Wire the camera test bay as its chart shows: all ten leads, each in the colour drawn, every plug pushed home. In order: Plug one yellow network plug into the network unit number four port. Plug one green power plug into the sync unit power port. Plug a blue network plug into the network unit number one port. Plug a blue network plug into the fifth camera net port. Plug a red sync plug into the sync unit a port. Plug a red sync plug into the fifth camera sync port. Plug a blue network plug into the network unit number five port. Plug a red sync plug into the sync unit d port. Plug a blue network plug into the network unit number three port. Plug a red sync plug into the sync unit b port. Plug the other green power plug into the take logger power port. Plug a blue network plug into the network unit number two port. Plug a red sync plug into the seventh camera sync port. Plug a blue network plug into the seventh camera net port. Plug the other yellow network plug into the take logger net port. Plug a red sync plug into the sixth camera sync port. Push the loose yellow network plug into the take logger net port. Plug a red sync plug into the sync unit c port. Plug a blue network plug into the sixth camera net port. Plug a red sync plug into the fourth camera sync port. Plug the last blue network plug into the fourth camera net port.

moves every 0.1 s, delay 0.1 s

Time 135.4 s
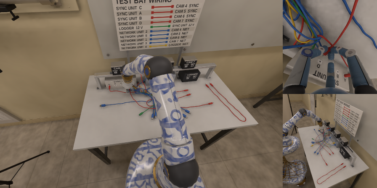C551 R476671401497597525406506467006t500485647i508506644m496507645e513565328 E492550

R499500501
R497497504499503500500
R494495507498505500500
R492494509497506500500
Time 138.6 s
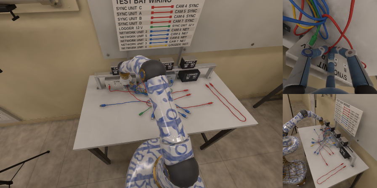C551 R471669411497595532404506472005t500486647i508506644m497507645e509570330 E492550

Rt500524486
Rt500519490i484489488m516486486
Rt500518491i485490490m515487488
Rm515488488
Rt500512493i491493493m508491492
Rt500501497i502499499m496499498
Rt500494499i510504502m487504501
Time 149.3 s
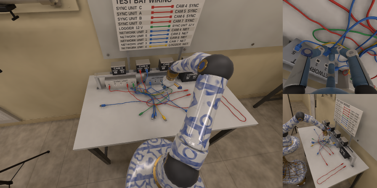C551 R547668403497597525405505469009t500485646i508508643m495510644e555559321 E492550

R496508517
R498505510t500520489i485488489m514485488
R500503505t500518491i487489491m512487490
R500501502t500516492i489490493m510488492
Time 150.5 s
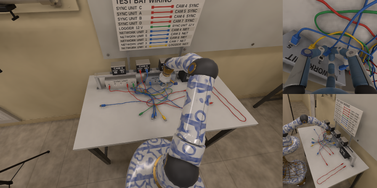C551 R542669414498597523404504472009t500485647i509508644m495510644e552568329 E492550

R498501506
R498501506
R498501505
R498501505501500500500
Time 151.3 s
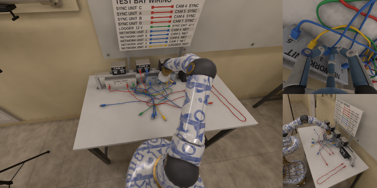C551 R541670418497595531405506471009t500485647i509508644m494509644e552568330 E492550

R499499502501500500500t500522488i482487487m516484486
Rt500523487i481487486m517484485
hold
hold
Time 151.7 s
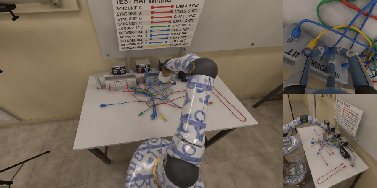C551 R541670418497595532404507471009t500485647i508508643m495509644e552568329 E492550

hold
R499499504t500524486i481486485m518483484
R499499505i480486484m519483483
R498499507t500525485
R498500507
R498500508
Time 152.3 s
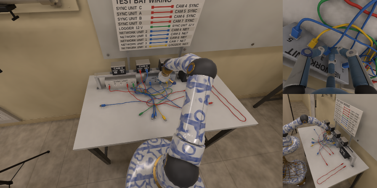C551 R541670419497595531404506471009t500485647i508508643m496509643e551569330 E492550

R498499509
R498499509
R497499509
R498500506
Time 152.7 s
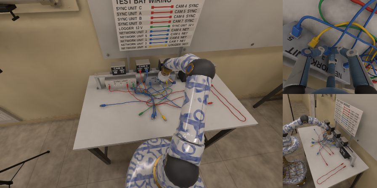C551 R541670420497595531404507471009t500485646i509508643m497510643e551570331 E492550

R498500506
hold
hold
R499500502
R500500498
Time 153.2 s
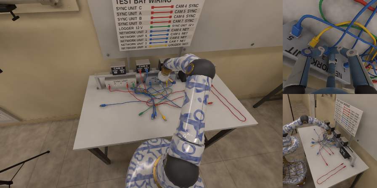C551 R541670421497595532405506471009t500485646i509508643m497510643e551570331 E492550

R500500498
R500500498
hold
hold
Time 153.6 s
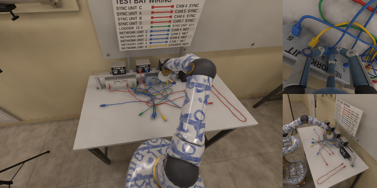C551 R541670419497595532404507471008t500485647i508508643m496509643e552569330 E492550

hold
hold
hold
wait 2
Rt500522488i483487487m517486486
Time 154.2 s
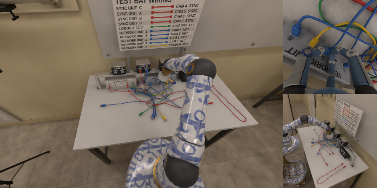C551 R541670419497595532405507471008t500485647i508508643m496509643e552569330 E492550

Rt500511494i493493496m506493495
R500500499t500498499i506500502m492501502
Rt500494500i511503504m487504503
Rt500494500i512503504m486504503
Rt500495500i511503503m487503503
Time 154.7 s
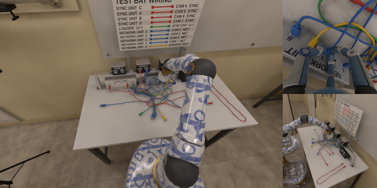C551 R541670419497595532405507471022t500479647i516510646m488512645e552569330 E492550

Rt500499500i504501501m488501502
Ri500501500m488500502
Rm488499502
R500498501i499500500m488498502
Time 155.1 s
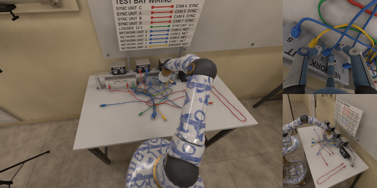C551 R541670419497595532405507471027t500478647i520511647m485513646e552569330 E492550

R500493494m488498502
R502484485m488498502
R505478474499502500500t500498500i501501500m489500501
R508477466498503500500m501501499
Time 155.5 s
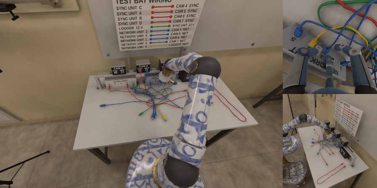C551 R542665413497595533404507472033t500478647i519511647m472511648e552562324 E492550

R512480460495505500500t500498500m506501499
R517483454492510500500m507501499
R524488452489515500500
R530492454486520501500
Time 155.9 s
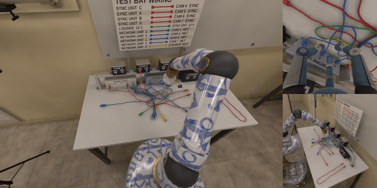C551 R547658397500596526402505481033t500476647i520512647m478512647e552554315 E492550

R534495460484524502500
R537496468484528504500
R538498479487530504500
R539499490490531504500
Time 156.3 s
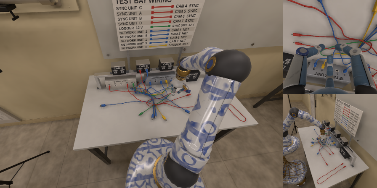C551 R561656381502600506401500516032t500476647i520512647m479512647e554549309 E492550

R537500503494532502500
R535501515499532500500
R531502529502531497500
R528503540504530495500
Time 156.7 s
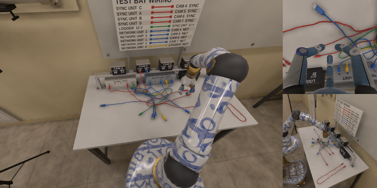C551 R576656383500600500419500558032t500476647i520512647m479512647e558554313 E492550

R522506546505526493500
R517510546505521492500
R512514539503515493500
R509518529503510495500
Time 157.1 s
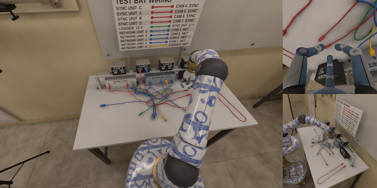C551 R586660403510599503446503584032t500476647i520512647m479512647e557570328 E492550

R506517517502505497500
R503514508
R501509502
R500504500
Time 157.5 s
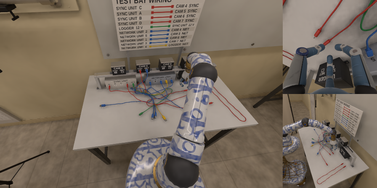C551 R588666408513599504450503586032t500476647i520512647m479512647e557576333 E492550

hold
hold
R502510501500504500500
R504520501500507500500
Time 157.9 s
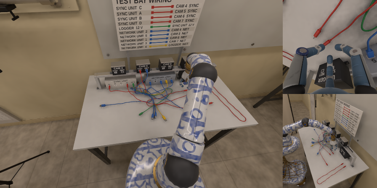C551 R588668408513599504451503587032t500476647i520512647m479512647e557577333 E492550

R505523501500507500500
R504519500501505500500
R503515500501503500500
R502512500
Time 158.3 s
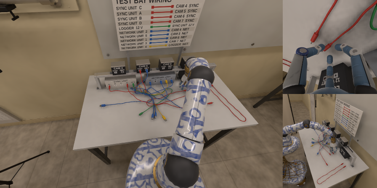C551 R590675408513599503458503591032t500476647i520512647m479512647e557581335 E492550

R501507500
R501504499t500503500i497498499m503499500
R501503499t500505500i495496499m505497500
R501503500t500505500
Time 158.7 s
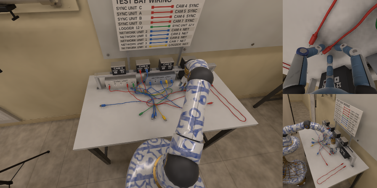C551 R590678408513599503459502591029t500478647i519511646m480512647e558583336 E492550

R500504500t500505500i497498500m505497500
R500504500t500505500i497499501m505497500
R500504500t500505500i498499501m505497500
R501505500t500499500i498499502m505497500
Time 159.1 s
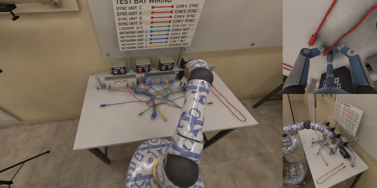C551 R590679408513599504459502591016t500484647i513508645m486508647e558583336 E492550

Ri498498501m501499499
Ri497498501m500500499
hold
Ri498498501
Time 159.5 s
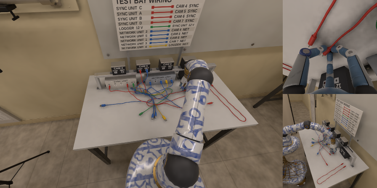C551 R590679408513599504459502591013t500482647i510506646m487507646e558583336 E492550

Ri498498501
Ri497498501
Rt500503499i498499499m503498498
Rt500509496i493495495m511494494
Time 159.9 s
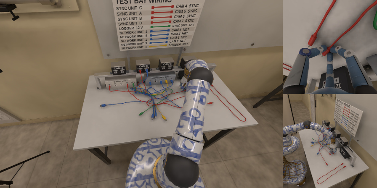C551 R590679408513599504459502591011t500482647i507505646m488507646e558583336 E492550

Rt500515493i486491490m517490490
Rt500515493i485490489m516490490
Rm513491491
hold
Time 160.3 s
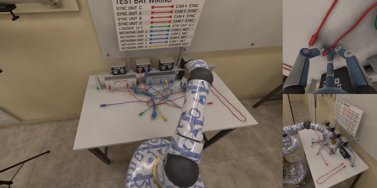C551 R590679408513599503459503591006t500484645i506505645m493506644e558583336 E492550

Rt500516492i483488487m515489489
R500502501500500500500t500519490i480486484m519488486
R500501501i479486483m519487485
R500500501t500520489
hold
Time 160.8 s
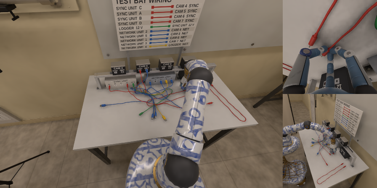C551 R590679408514599503459503591005t500484646i505505644m494505644e558583336 E492550

R500499500
Rt500514493i486490489m513491491
Ri486490490m512491492
hold
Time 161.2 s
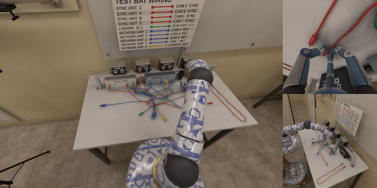C551 R590679408513599503459503591005t500484646i505505644m494506644e558583336 E492550

hold
R500488500
R499477499500499500500
R494474495500495499500
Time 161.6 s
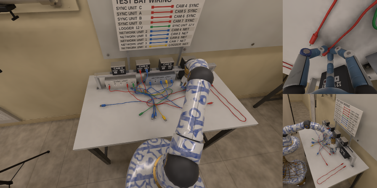C551 R590674408513599503458503591005t500484646i505505645m494506644e558580335 E492550

R488478491500489499500
R480484487500482499500
R474490482500476499500t500515493i485489489m514490490
R468494478500471499500
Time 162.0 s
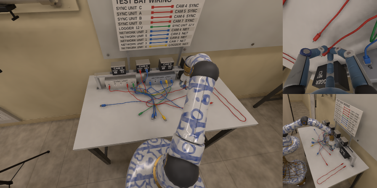C551 R583668403514599507438503578005t500484646i505505645m494506644e555568329 E492550

R465496475501469499500t500517491i482488486m516489488
R465497474501468499500t500519490i480486484m518487486
R465497474501467499500t500520489i479486483m520487485
R466497475501467499500
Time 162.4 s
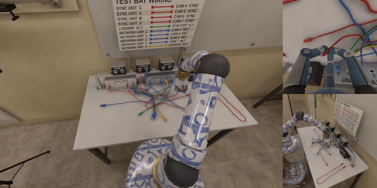C551 R570666394512598514412504547005t500485646i505505644m494506644e553559321 E492550

R466497475501468499500
R465498477500468500500
R463498479500468500500m520487484
R462498481500467501500
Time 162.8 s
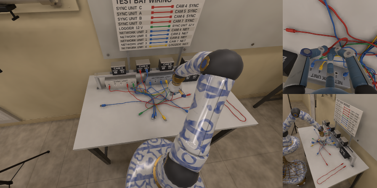C551 R553665383504598521400505496005t500485646i505505644m494506644e551550310 E492550

R461498483500467501500
R461499485500467501500
R460499485499468500500
R460499485499468500500
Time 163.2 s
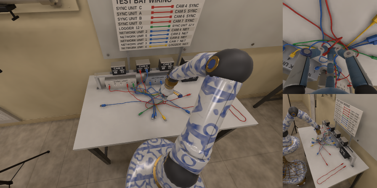C551 R538665378495598521410505456005t500485646i505505644m494506644e552548307 E492550

R460499486500467501500
R461500486500467501500
R460499487500469501500
R458499488499472501500
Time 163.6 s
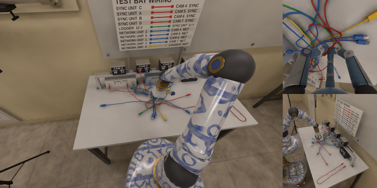C551 R519664371486598515445505417005t500485646i505505644m494506644e554548308 E492550

R456499490499475501500
R453500494500480501500t500518491i482487486m517488487
R450500497500485500500t500514493i486489490m513491491
R448500499500490500500
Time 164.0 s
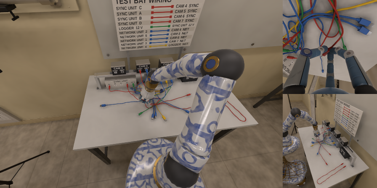C551 R502664368482598510470505405005t500485646i505505645m494506644e552551312 E492550

R448500499500493501500
R449499497500494501500m513490491
R452498493500494501500
R456498486500495501500
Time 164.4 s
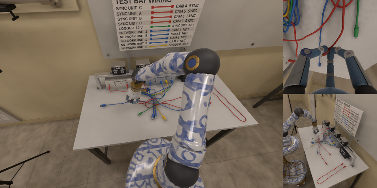C551 R478664367481598508482504402005t500485646i505505645m494506644e539554320 E492550

R460498481501497501500i485489489
R462498481501499502500
R462498485
R461499496500500502500
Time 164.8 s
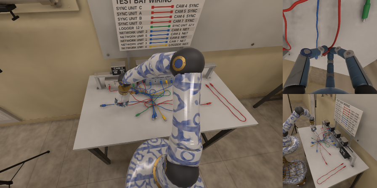C551 R464664361479598508484505401005t500485646i505505645m494506644e532554320 E492550

R460500508501499502500
R462502520501500502500
R464503529501500502500t500516492i484489488m514490489
R469504534t500518491i482487486m517488488
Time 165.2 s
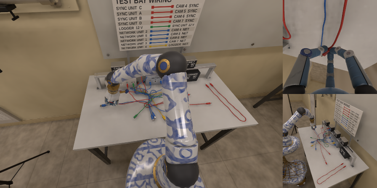C551 R448664366478597508485505401005t500485646i505505645m494506644e522559324 E492550

R474505537501502502500t500520489i479486483m519487485
R483504534501506502500i478485482m520486484
R491503530501511501500t500520489
R502501523501518501500
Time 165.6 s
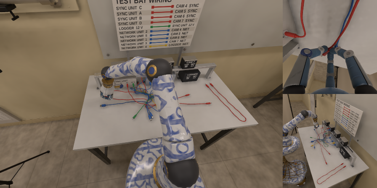C551 R438666381477597510477505403004t500485646i505505645m494506644e513572332 E492550

R510501516501523501500
R516500512501527500500t500518490i481487485m517488486
R518501510500529500500t500516492i484489488m514490489
R517503511500530500500t500518491i482487486m517488487
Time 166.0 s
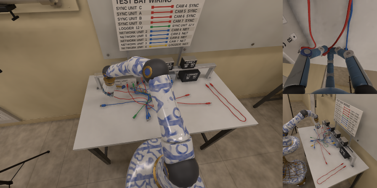C551 R444666387481597518443505418005t500485646i505505645m494506644e511569330 E492550

R515504513500529500500t500520489i480486483m519487485
R513507515500527499500i478485482m520486484
R511508516500526499500t500521488
R508508515500523500500t500515492i485489488m514490489
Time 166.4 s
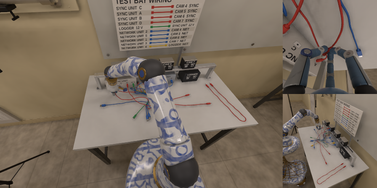C551 R450669393490597524416505446004t500485646i505505645m494506644e506569328 E492550

R506507514501519500500i485489489m514490490
R505505510501514500500
R503503506500509500500
R502501503500505499500t500515493
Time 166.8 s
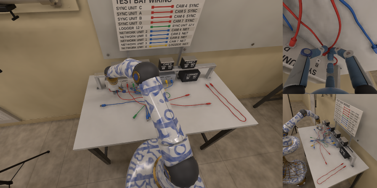C551 R452671398495597526406504466005t500485646i505505645m494506644e502572329 E492550

hold
R500500500
Rt500515492
R499500501
R496497504498501500500
